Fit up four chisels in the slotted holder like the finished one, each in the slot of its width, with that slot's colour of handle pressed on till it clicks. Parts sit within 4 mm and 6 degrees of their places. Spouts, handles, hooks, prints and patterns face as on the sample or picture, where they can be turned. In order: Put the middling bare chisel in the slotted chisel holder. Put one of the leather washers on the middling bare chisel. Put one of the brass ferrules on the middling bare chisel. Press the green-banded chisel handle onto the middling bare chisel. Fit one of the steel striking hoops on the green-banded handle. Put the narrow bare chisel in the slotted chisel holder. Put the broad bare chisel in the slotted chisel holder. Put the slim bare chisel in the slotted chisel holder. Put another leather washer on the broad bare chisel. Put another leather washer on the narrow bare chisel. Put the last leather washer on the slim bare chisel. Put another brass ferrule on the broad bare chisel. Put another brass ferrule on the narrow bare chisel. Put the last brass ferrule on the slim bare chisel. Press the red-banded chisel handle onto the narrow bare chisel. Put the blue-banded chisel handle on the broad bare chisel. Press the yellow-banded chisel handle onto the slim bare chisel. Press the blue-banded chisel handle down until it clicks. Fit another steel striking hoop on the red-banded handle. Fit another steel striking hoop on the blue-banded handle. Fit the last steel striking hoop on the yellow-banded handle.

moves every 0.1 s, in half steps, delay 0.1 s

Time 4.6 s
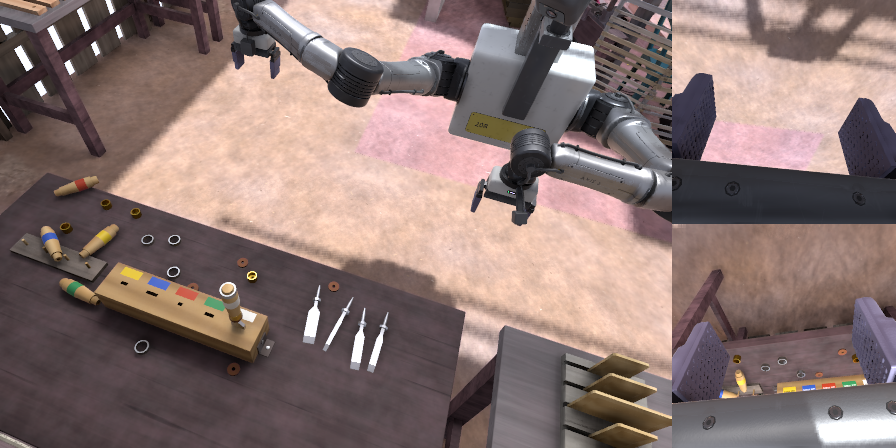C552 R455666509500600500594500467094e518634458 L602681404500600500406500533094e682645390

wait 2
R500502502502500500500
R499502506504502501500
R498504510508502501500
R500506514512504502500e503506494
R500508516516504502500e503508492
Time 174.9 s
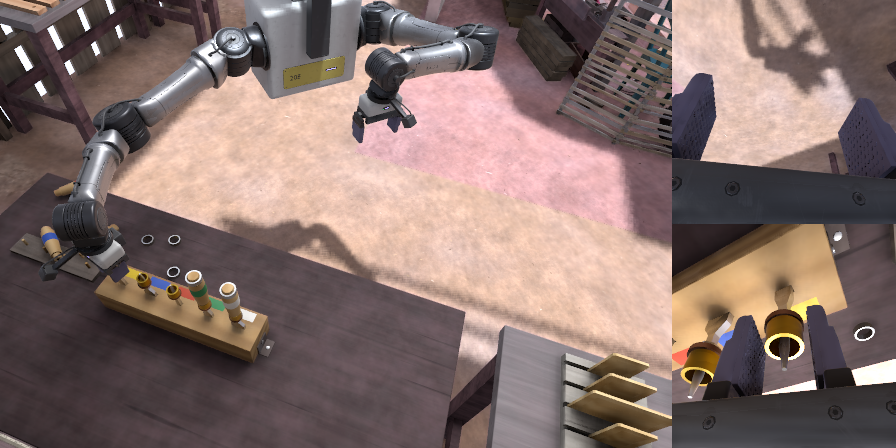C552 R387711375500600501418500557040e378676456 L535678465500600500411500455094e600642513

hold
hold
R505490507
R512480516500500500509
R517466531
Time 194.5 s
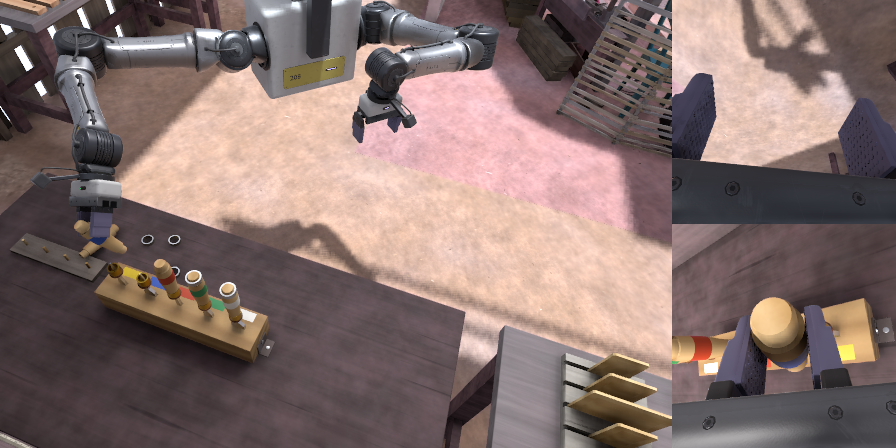C552 R388682376502556417408535521031e352653487 L535678465500600500411500455094e600642513

R573474463481454544500
R562482467484460538500
R546496475487470528500
R531510483491480519500
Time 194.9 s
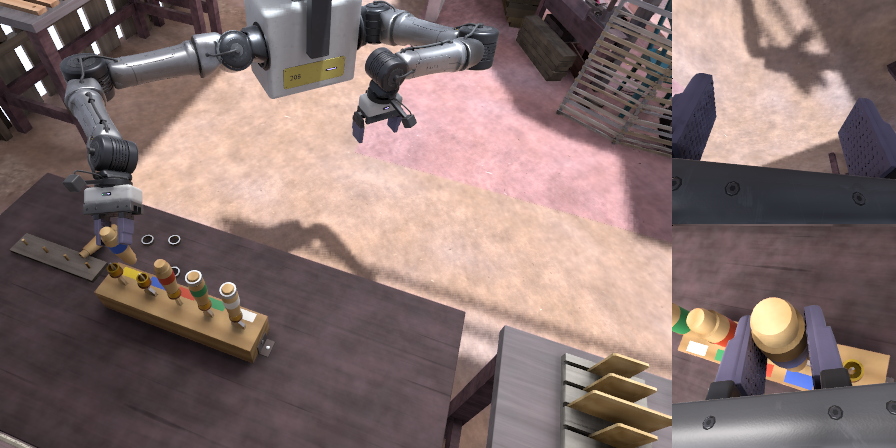C552 R402677369514548413401507488031e356664479 L535678465500600500411500455094e600642513

R515520492495490509500
R504524499
R500518502
hold
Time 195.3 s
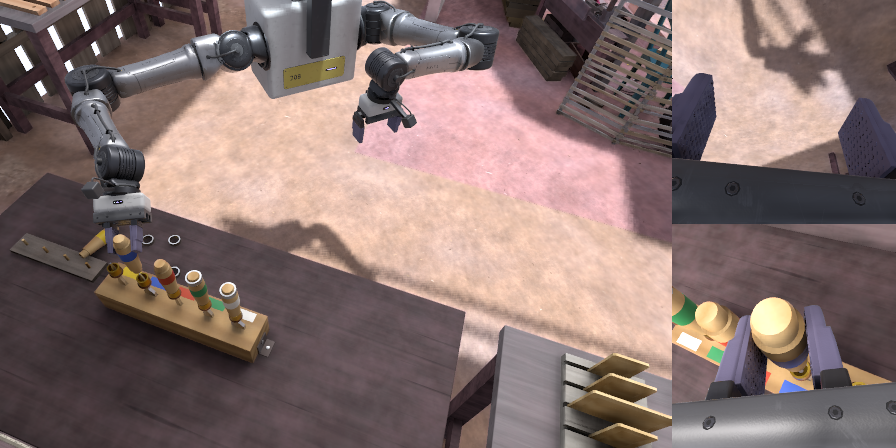C552 R405681367516546413402501482031e357666479 L535678465500600500411500455094e600642513

hold
hold
R498506500
R498512500
R498516500
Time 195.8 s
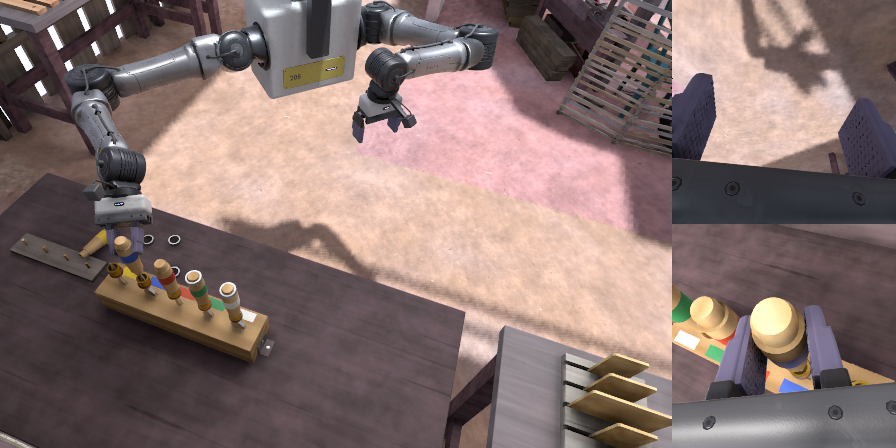C552 R405683367517546413402501482031e356666479 L535678465500600500411500455094e600642513

R500514500
R500522500
R500530500
R500534500
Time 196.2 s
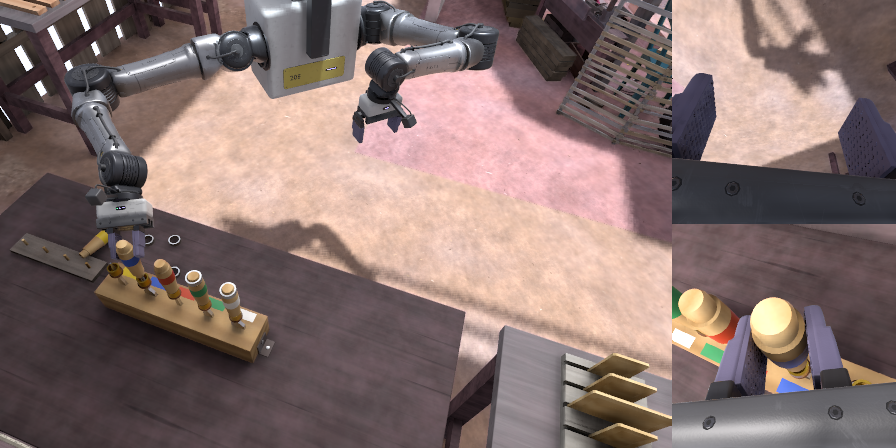C552 R405686367516546413402501482031e356666479 L535678465500600500411500455094e600642513

R500530500
R500526500
R500520500
R500520502
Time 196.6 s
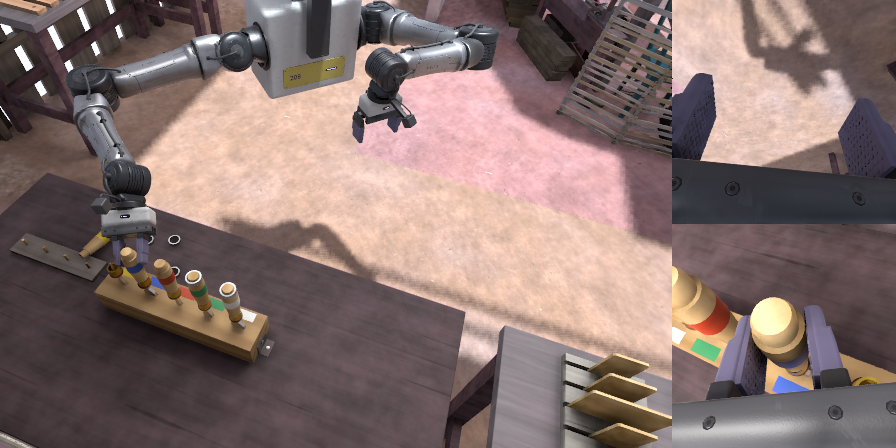C552 R405691367517545412402501482031e356667479 L535678465500600500411500455094e600642513

R500528502
R502534502
R502538502
R502540502
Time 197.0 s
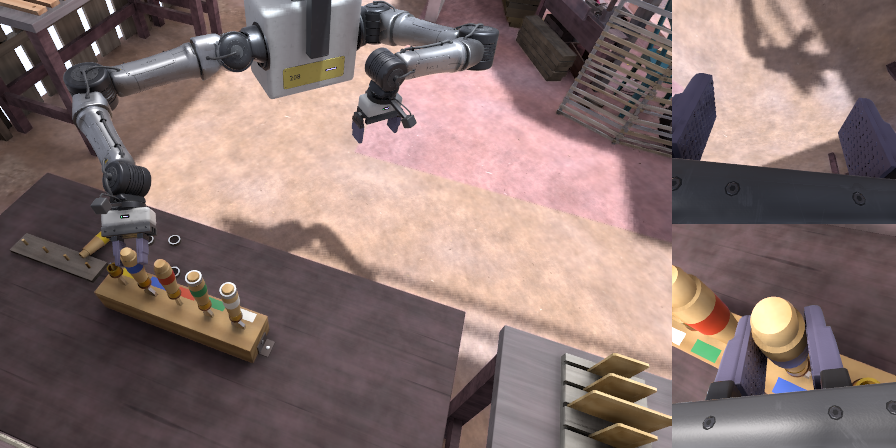C552 R404691367517544412402501481031e356666479 L535678464500600500411500455094e600642513

R502538502
R502532502
R502524502
R502516502
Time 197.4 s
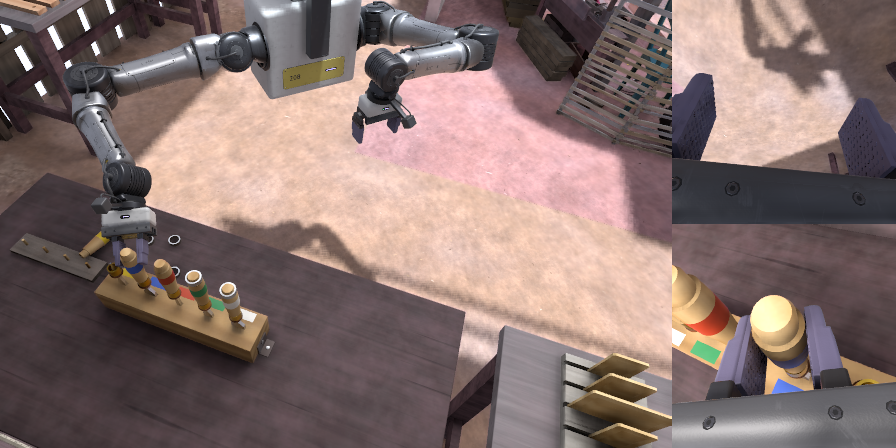C552 R404692367517543412402501481031e356666479 L535678464500600500411500455094e600642513

R502506502
R502500502
R502494502
R500492500
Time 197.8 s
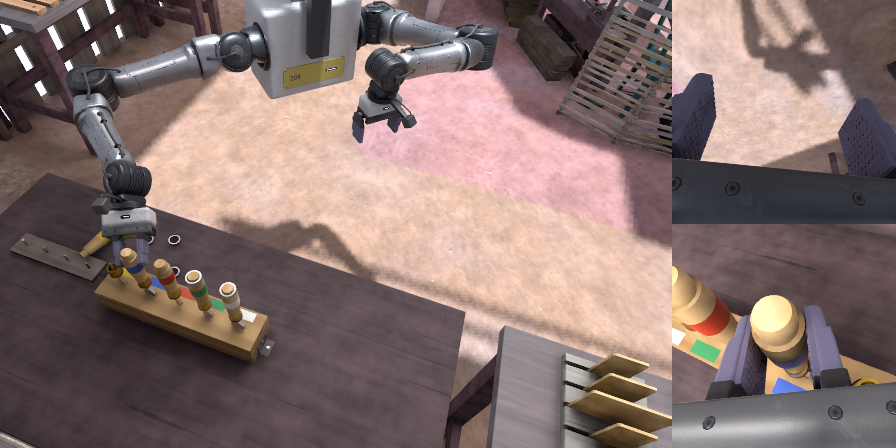C552 R405691367517545412402501482031e356667479 L535678465500600500411500455094e600642513

hold
hold
hold
hold
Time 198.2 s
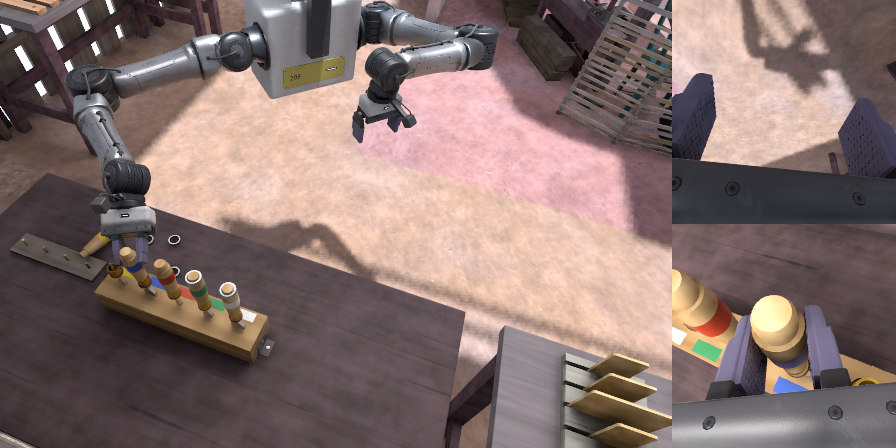C552 R405691367516546413402501482031e356667479 L535678465500600500411500455094e600642513

R500504502496500501500
R502508502492500501516
R502508502
hold
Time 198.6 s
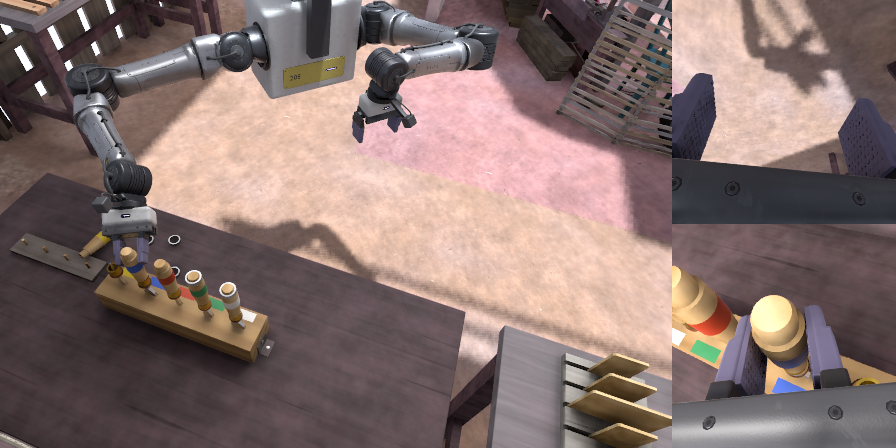C552 R405691368516543411402500482031e356666479 L535678465500600500411500455094e600642513

hold
hold
hold
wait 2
R498496512
